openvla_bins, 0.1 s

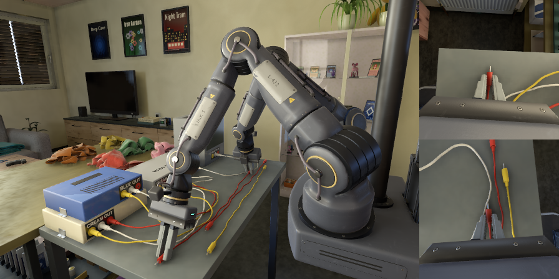R 179 138 1109, 21 79 57, 88 10 -46, 11. L -109 272 595, -19 97 -12, -86 -11 51, 11. Base. Camera 1180, -2 -97 -24

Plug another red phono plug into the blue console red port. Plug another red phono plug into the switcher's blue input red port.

126 123 125 128 125 127 0 128 122 129 128 131 129 0 128 128 128
